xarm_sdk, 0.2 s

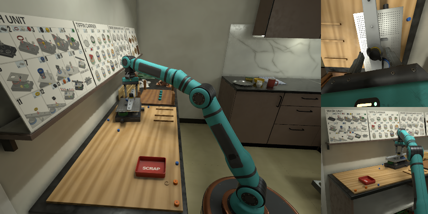R 797 -450 171, -3 15 -99, 98 21 0, 63. Camera 574 646 579, 1 -91 -42, -100 -2 2
arm.set_servo_cartesian([797.5, -450.2, 171.4, 180.0, -8.6, 102.3])
arm.set_gripper_position(486)

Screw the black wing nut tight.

arm.set_servo_cartesian([798.0, -450.1, 171.0, 180.1, -8.7, 104.6])
arm.set_gripper_position(222)
